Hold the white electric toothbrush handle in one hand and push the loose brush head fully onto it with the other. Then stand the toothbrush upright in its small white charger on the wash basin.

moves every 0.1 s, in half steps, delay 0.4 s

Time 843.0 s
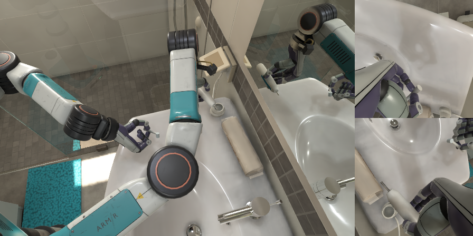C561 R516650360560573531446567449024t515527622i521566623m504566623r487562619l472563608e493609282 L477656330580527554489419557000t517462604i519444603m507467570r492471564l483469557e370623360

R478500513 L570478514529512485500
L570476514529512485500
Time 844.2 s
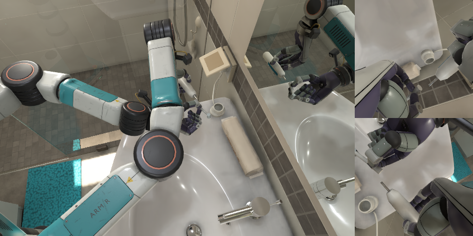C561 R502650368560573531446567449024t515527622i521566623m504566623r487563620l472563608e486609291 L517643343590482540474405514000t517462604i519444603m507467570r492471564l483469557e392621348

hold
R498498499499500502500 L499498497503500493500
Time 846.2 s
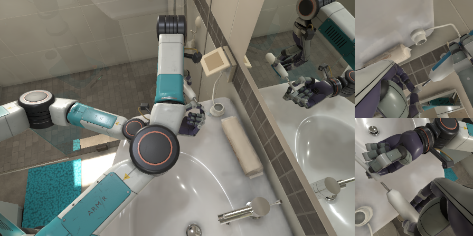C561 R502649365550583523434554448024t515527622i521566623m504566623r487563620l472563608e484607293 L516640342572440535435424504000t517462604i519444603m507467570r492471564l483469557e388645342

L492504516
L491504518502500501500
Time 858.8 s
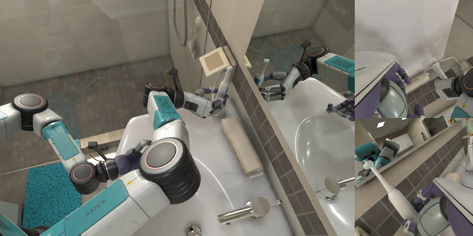C561 R532651359576532557562495421022t515528622i521566623m505565623r488560619l472561608e493603282 L480655317579456542456411488023t516482606i516422605m506464587r491468578l481468570e375655345

R500502500t501520493i499487497m500493497r500498500 L500500500
R502502501t500507498i500496499m500498499r500499500
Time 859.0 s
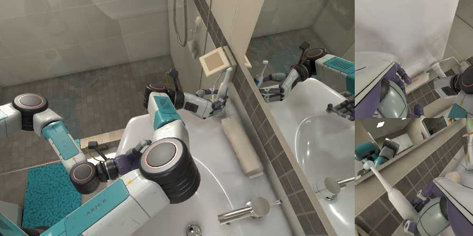C561 R532653359576532557561495421022t515528622i521566623m505565623r488560619l472561608e493604283 L480655317579456542456411488023t516482606i516422605m506464587r491468578l481468570e375655345

Rt500499500i500501500m500501500r500501500
Rl500501500
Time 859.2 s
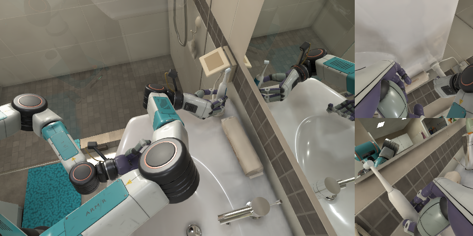C561 R532653359576531557562495421022t515528622i521566623m505565623r488560619l472561608e493605283 L480654317579456542456411488023t516482606i516422605m506464587r491468578l481468570e375655345

R500502500t499499500m500501500r500501500l500502500
Ri500501500m500501500r500502500 L500500500
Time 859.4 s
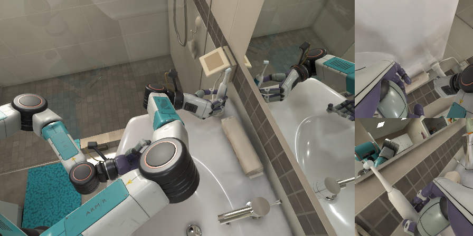C561 R532653359576531557561495421023t516528622i521566623m505565623r488560619l472561608e493605283 L480655317579456542456411488023t516482606i516422605m506464587r491468578l481468570e375655345

Rt499498500i500503500m500503500r500504500l500504500
Rt500494500i500507500m500506500r500509500l501507500
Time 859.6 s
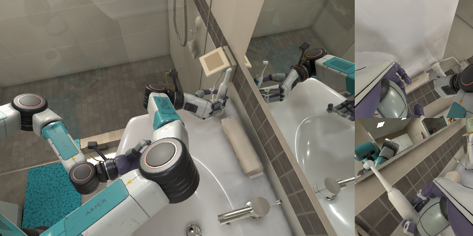C561 R532653359576532557561495421025t516526622i522567623m505566623r488560619l472561608e493605283 L480655317579456542456411488023t516482606i516422605m506464587r491468578l481468570e375655345

Rt500492500i500508500m500509500r500514500l501513499
Rt500492500i500508500m500509500r500512501l500514499
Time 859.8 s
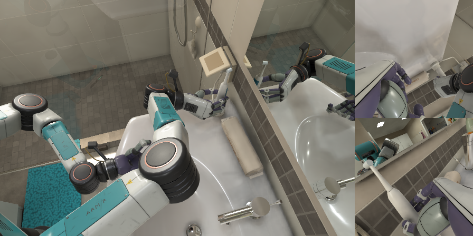C561 R532653359576532557561495421027t516525622i521568623m505567623r488561619l472563608e493605283 L480655317579456542456411488023t516482606i516422605m506464587r491468578l481468570e375655345

Rr499509500l500510499
Rt500498500m499503500l500506499
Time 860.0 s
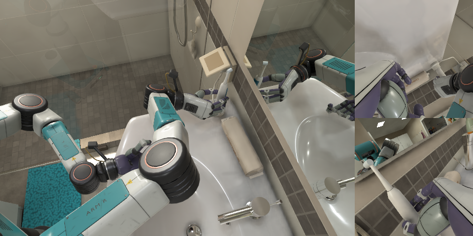C561 R532653359576532557561495421028t515525622i522569623m505568623r488562619l472564608e493605283 L480655317579456542456411488023t516482606i516422605m506464587r491468578l481468570e375655345

hold
Rr500501500
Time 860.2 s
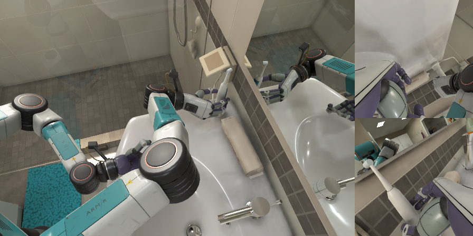C561 R532653359576532557561495421040t515519622i522575623m505574623r488572619l473573608e493605283 L480655317579456542456411488023t516482606i516422605m506464587r491468578l481468570e375655345

R498498499
R493498495
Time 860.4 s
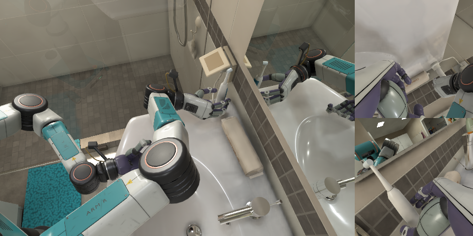C561 R532653359576532557561495421047t515516622i522578623m505578623r488577619l472579607e493605283 L480655317579456542456411488023t516482606i516422605m506464587r491468578l481468570e375655345

R486498491
R478496485
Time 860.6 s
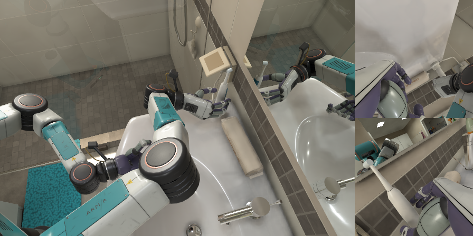C561 R532653359576532557561495421047t515516622i522579623m504579623r487578619l473581607e493605283 L480655317579456542456411488023t516482606i516422605m506464587r491468578l481468570e375655345

R473492481
R465488485
